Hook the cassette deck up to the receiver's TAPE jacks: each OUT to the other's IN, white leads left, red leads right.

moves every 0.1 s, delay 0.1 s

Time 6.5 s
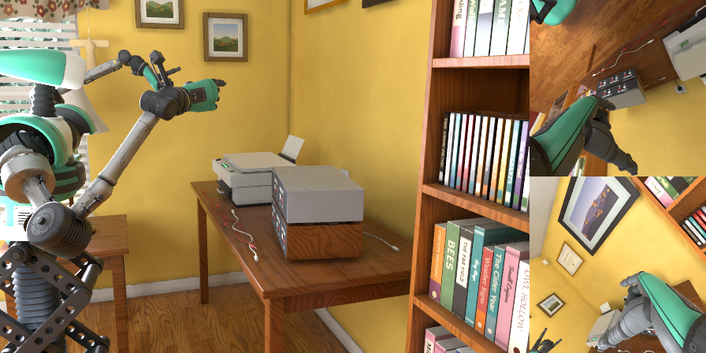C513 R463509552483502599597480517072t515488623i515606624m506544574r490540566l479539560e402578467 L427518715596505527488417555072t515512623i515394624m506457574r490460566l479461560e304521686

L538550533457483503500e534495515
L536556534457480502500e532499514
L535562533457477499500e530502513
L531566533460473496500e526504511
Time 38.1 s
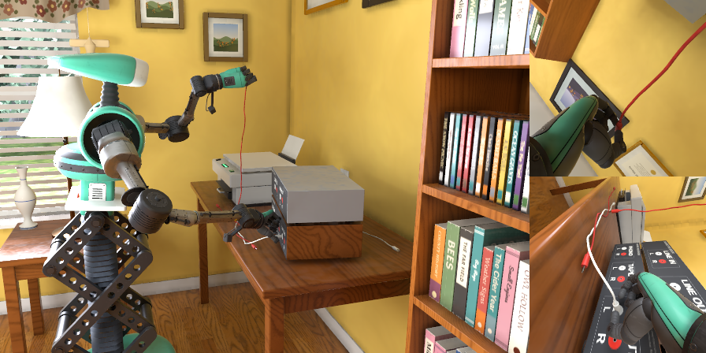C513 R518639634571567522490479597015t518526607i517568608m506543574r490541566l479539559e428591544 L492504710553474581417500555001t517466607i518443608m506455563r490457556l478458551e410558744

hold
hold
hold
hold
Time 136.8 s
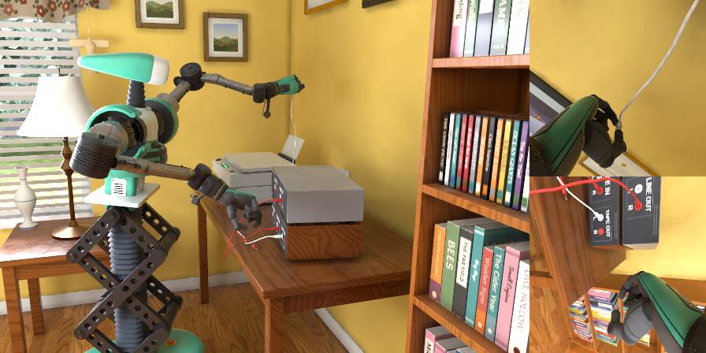C513 R496613575543574449576500564012t517528607i517566608m507543575r490540566l479539560e402549524 L539512761527474593404500528001t518465606i518443608m507455563r490457556l478458551e426502755

L523499479500505500500 B492496522
L523499481500505500500t501492495i502507496 B491496520
L522500481500505500500t501491495i502509496 B492497519
L519499483500504500500t501494497i501505498 B493497518
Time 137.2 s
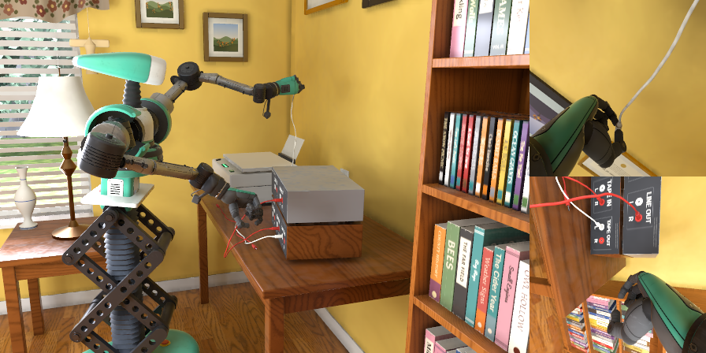C513 R497613580546574451573500569012t517528607i517566608m507543575r490540566l479539560e406549524 L539512760528474593404500529001t518465606i519443608m507455563r490457556l478458551e424502750

L518500486500503500500t500495497 B493497517
L518500487500503500500 B493497515
L515499487500503500500 B495498513
L512500489500503500500e508505497 B496498511
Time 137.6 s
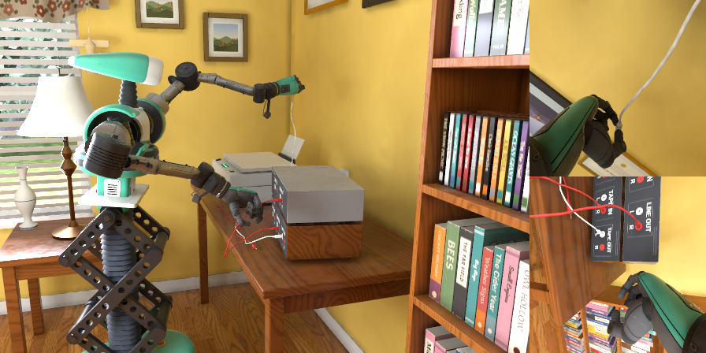C513 R497612584548574453570500572012t517528607i517566608m507543575r490540566l479539560e410549524 L538512761527474593404500528001t517466606i519443608m507455563r490457556l478458551e423503746

L511500491e508507499 B496498509
L508500495500502500500e506508502 B496498508
L506499495e504506501 B498499506
L503499497e503503500 B499500504
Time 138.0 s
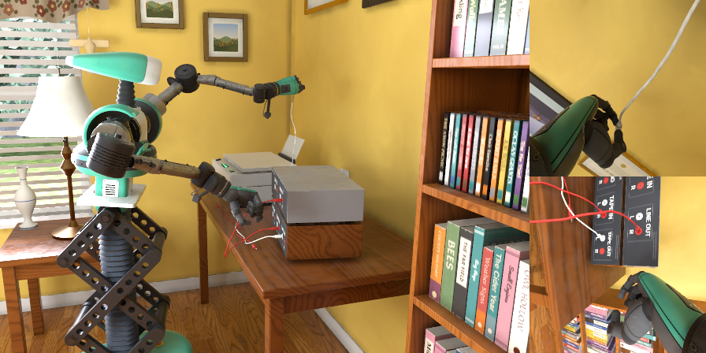C513 R498613586550574455568500574012t517528607i517566608m507543575r490540566l479539560e411549524 L538512761527474593404500528001t517466606i519443608m507455563r490457556l478458551e422506746

Le502501500
hold
L500499500
hold
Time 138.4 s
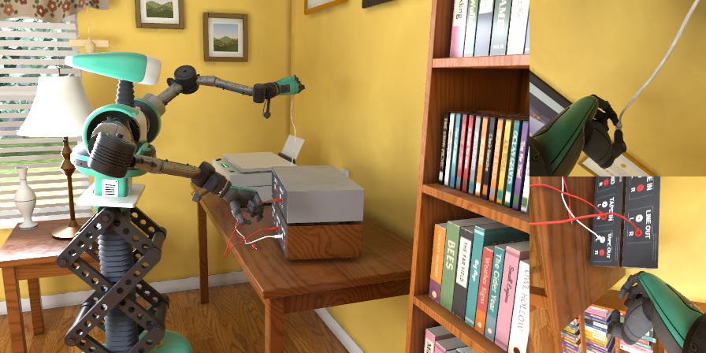C513 R498612587550574455567500574012t517528607i517566608m507543575r490540566l479539560e412549524 L538512761527474593404500528001t517466606i519443608m507455563r490457556l478458551e422506746

hold
hold
hold
R500498504501501500500 L492500498500501500500e494503509
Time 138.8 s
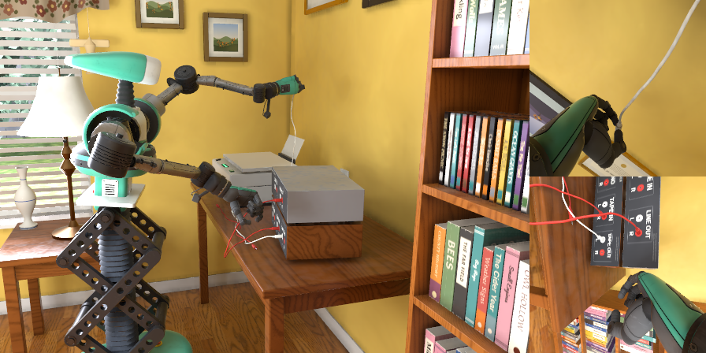C513 R498613586550574455567500574012t517528607i517566608m507543575r490540566l479539560e412549524 L538512761527474593404500528001t517466606i519443608m507455563r490457556l478458551e422506746

R501497508503502500500 L484500496e488506517
R503494516506503500500 L475499494500502500500e482510524
R504492523509505500500 L469498491500503500500t501493497i500506497e478509525
R505490532512506500500 L464499487501504500500t502492496i501507496
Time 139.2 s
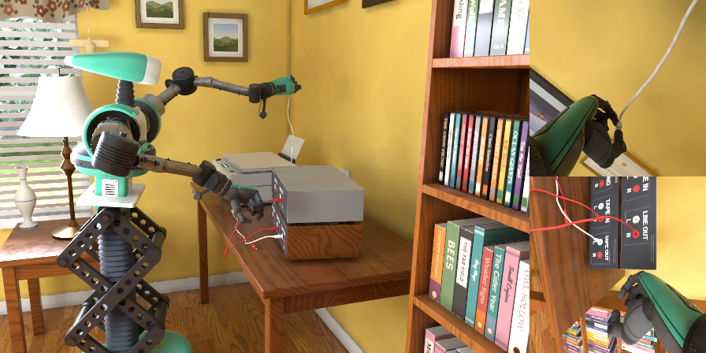C513 R499611592548578459571494571012t517528607i517566608m507543575r490540566l479539560e417547526 L530512758531475592405500532001t517466606i519443608m507455563r490457556l478458551e415509755

R506488538515508501500e530495513 L462499484501504500500t502491496i502508496
R507487542517509501500e532499516 L461500481500504500500t502490495i502509495
R508486543517509500500e533498519 L462500478500504500500t501489494i501510494
R506487544517509500500e533497522 L464500476500504500500t501488494
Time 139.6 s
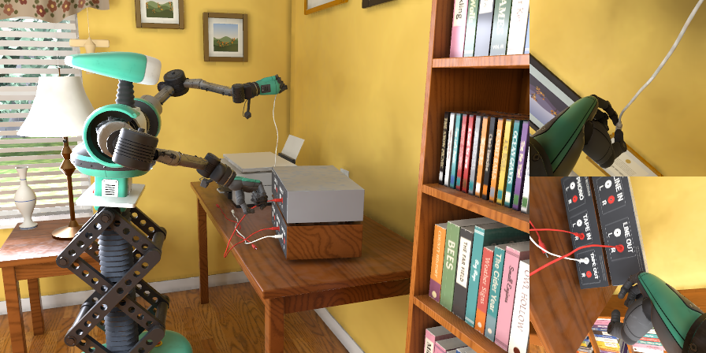C513 R501607607543585470578482561012t517528607i517566608m507543575r490540566l479539560e430546532 L516512751536474590407500537001t518465606i519443608m507455563r490457556l478458551e404510762

R504489544518509501500e531498523 L468501476500504500500
R497493544518509501500e528500522 L473500475500504500500
R490498543518509501500 L476501475500504500500
R481505542518508502500 L479500474500503500500
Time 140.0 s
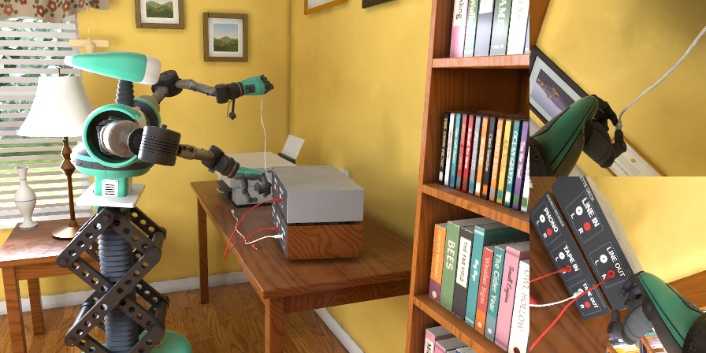C513 R501603626539591486585470544012t517528607i517566608m507543575r490540566l479539560e442546542 L504512741542474587410500544001t518465607i518443608m507455563r490457556l478458551e399510764

R474510541518508502500 L481500473500503500500
R469514540517508502500 L484500472500503500500
R467517539517508503500e520521528 L486500473500504500500t501492496i502507496
R471518537517509503500e518523528 L489500474500503500500t501495497i501505497
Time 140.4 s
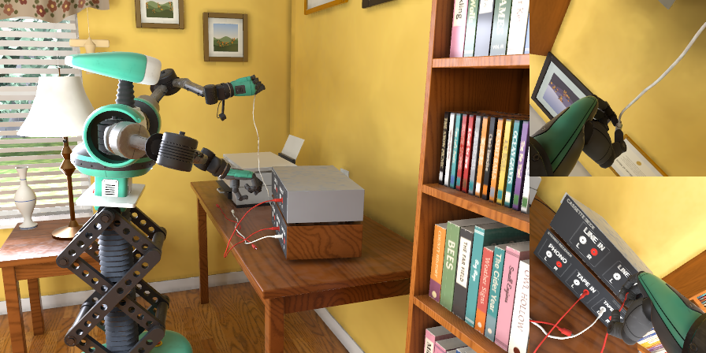C513 R489609645535593508590464523012t517528607i517566608m507543575r490540566l479539560e450554552 L496512729547474584413500549001t518465607i518443608m507455563r490457556l478458551e399507763

R475519534517509504500e514526529 L490500475500503500500
R481519530517510504500e510528527 L492500475500503500500
R485519527516511505500e507528526 L494499476500503500500t500494497
R488519525516511505500e503528525 L495498478500502500500
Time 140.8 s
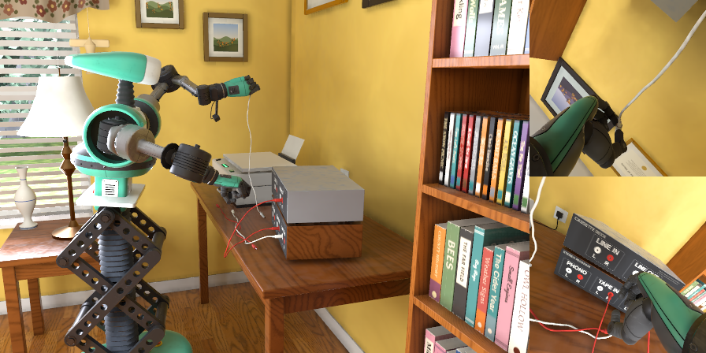C513 R480617659532591525594467501012t517528607i517566608m507543575r490540566l479539560e455565563 L493512718551474582415500553001t518466606i518443608m507455563r490457556l478458551e401504759

R490520524515511505500e501528523 L496497481500502500500
R491520523515511505500e498527523 L497497484
R491520523515512505500e497527523 L498496487500502500500
R491519524516512505500 L499495491
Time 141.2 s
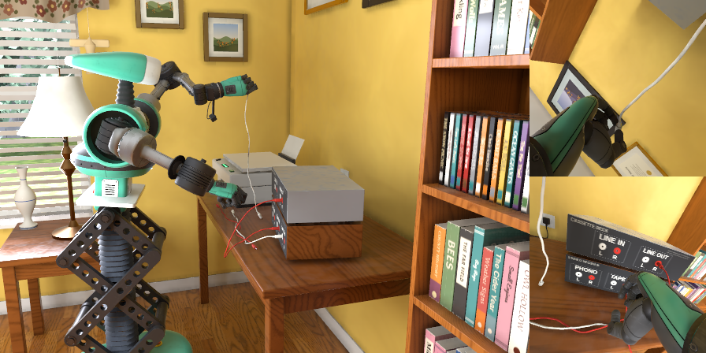C513 R477624668530588538595475483012t517528607i517566608m507543575r490540566l479539560e455576573 L492511712552474581416500554001t518466606i518443608m507455563r490457556l478458551e404500755

R491520524515511505500 L499495495
R491520524515511505500 L499494497
R491520523515511505500 L500495499
R492523520513512505500e488523522 L500496500
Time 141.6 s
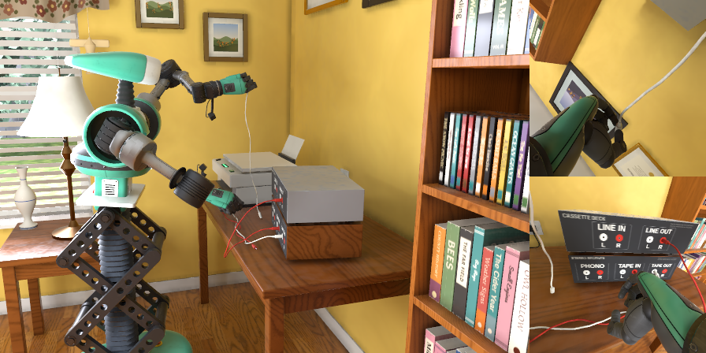C513 R474632678531580551592488463012t517528607i517566608m507543575r490540566l479539560e451588582 L492509710553474581417500555001t518466606i518443608m507455563r490457556l478458551e404499754

R494526515510513505500e488521523 L500496500
R497526509506513504500 L500496500
R499524503502511503500e485520515 L500497500
R501517500500508502500e486516509 L500497500
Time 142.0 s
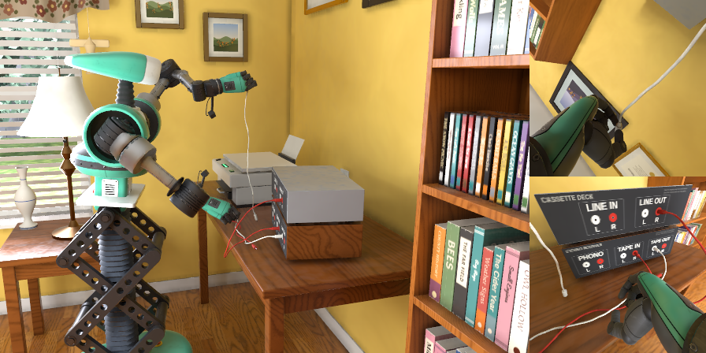C513 R472642684536576555584499446012t517528607i517566608m507543575r490540566l479539560e445596590 L492507710553474581417500555001t518466606i518443608m507455563r490457556l478458551e403499754

R501512499499505502500e488512505 L499497500
hold
R500502499500501500500
L500499500
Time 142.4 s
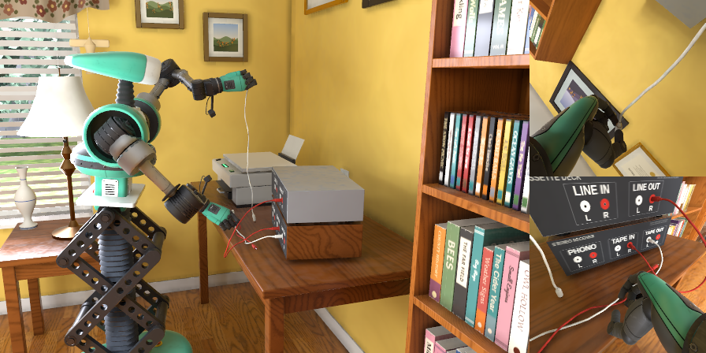C513 R473646684538577552581500441012t517528607i517566608m507543575r490540566l479539560e442599591 L492506710553474581417500555001t518466606i518443608m507455563r490457556l478458551e403499754

hold
hold
hold
hold
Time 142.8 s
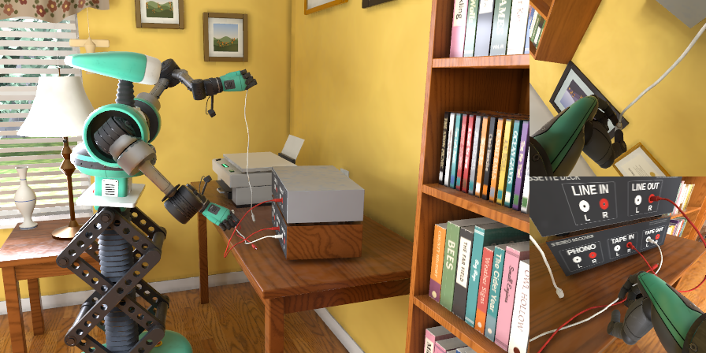C513 R473646684538577552580500441012t517528607i517566608m507543575r490540566l479539560e442599591 L492506710553474581417500555001t518466606i518443608m507455563r490457556l478458551e403499754

hold
hold
hold
L500499499
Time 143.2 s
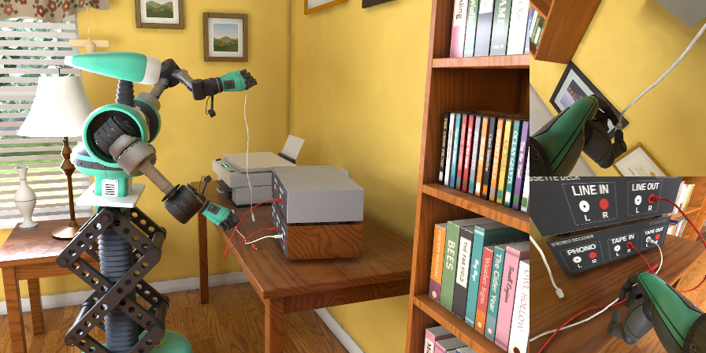C513 R473646684538577552580500441012t517528607i517566608m507543575r490540566l479539560e442599591 L492506710553474581417500555001t518466606i518443608m507455563r490457556l478458551e403499754

L500497499
L500496500
hold
L499498500
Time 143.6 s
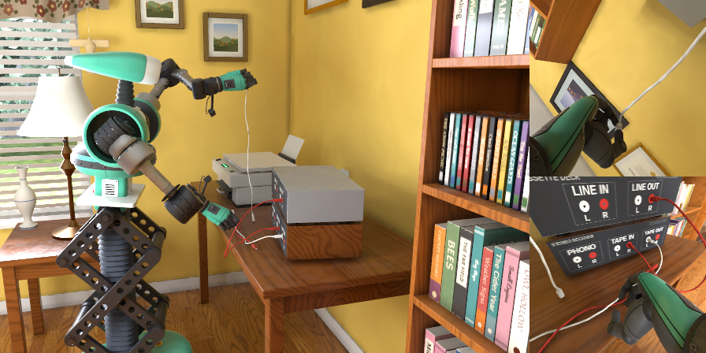C513 R473646684538577552580500441012t517528607i517566608m507543575r490540566l479539560e442599591 L492505710553474581417500555001t518466606i518443608m507455563r490457556l478458551e403499754

L499498500
L500498500
hold
hold
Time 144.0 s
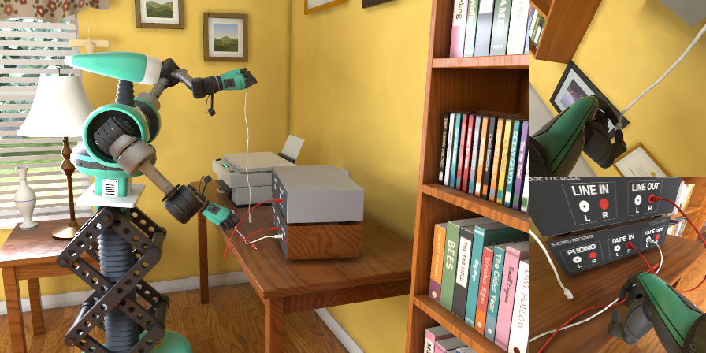C513 R473646684538577552580500441012t517528607i517566608m507543575r490540566l479539560e442599591 L492505710553474581417500555001t518466606i518443608m507455563r490457556l478458551e402499754

hold
hold
hold
hold
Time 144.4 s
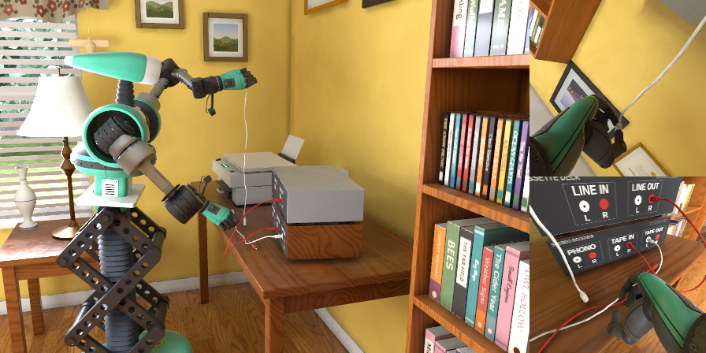C513 R473646684538577552580500441012t517528607i517566608m507543575r490540566l479539560e442599591 L492505710553474581417500555001t518466606i518443608m507455563r490457556l478458551e402499754

hold
hold
R502500503
R505501507500500499500e495505505
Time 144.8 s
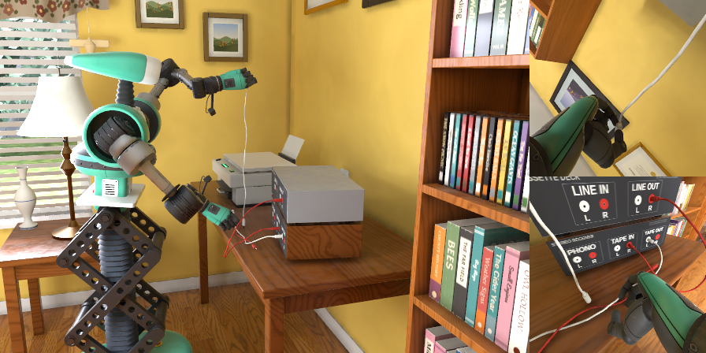C513 R473646684538577552580500441012t517528607i517566608m507543575r490540566l479539560e442599591 L492505710553474581417500555001t518466606i518443608m507455563r490457556l478458551e402499754

R509503513500500498500e492509510
R513505518501500498500e493507515
R518506523501500497500e498502522
R520506526501500497500e499498526
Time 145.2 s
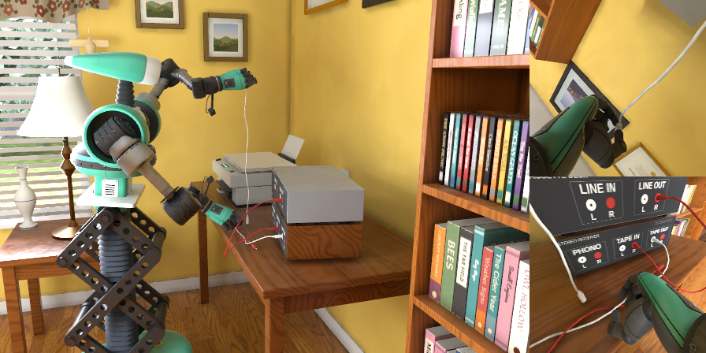C513 R478648691540575552580498441012t517528607i517566608m507543575r490540566l479539560e440601597 L492505710553474581417500555001t518466606i518443608m507455563r490457556l478458551e402499754

R519506525501500497500e499497526
R516504522501500497500
R511503515
R507501509
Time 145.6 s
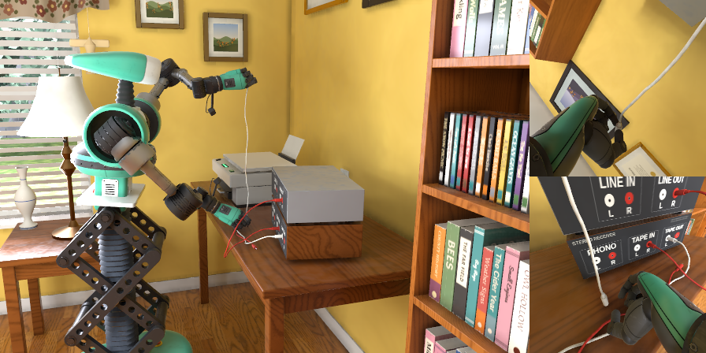C513 R485650700543573553580496440012t517528607i517566608m507543575r490540566l479539560e439600607 L492505710553474581417500555001t518466606i518443608m507455563r490457556l478458551e402499754

R503500504
R501500501
hold
R500500500
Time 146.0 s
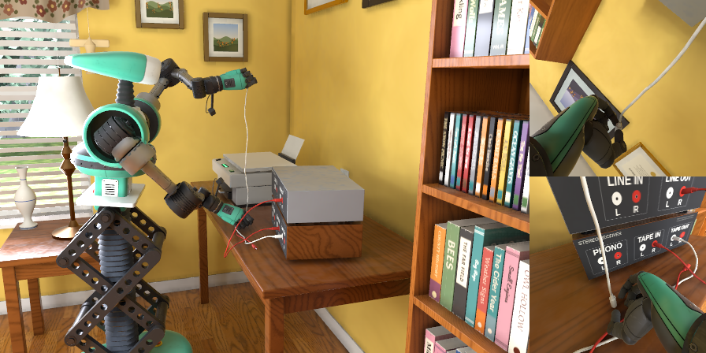C513 R486650701543573553580496441012t517528607i517566608m507543575r490540566l479539560e439600608 L492505710553474581417500555001t518466606i518443608m507455563r490457556l478458551e402499754

hold
hold
hold
R499499498500500499500
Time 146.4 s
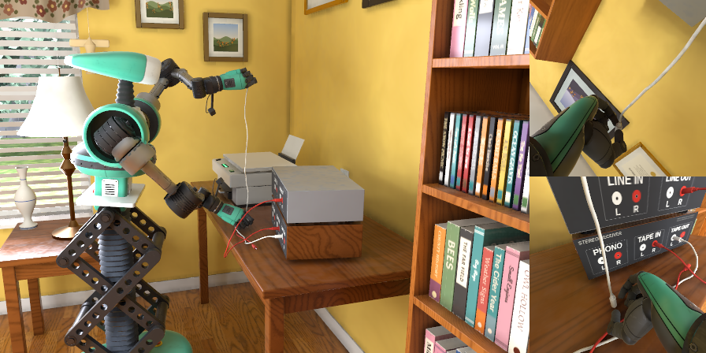C513 R486650701543573553580496441012t517528607i517566608m507543575r490540566l479539560e439600608 L492505710553474581417500555001t518466606i518443608m507455563r490457556l478458551e402499754

R498499496
R497499493499500499500
R496499491
R496499492
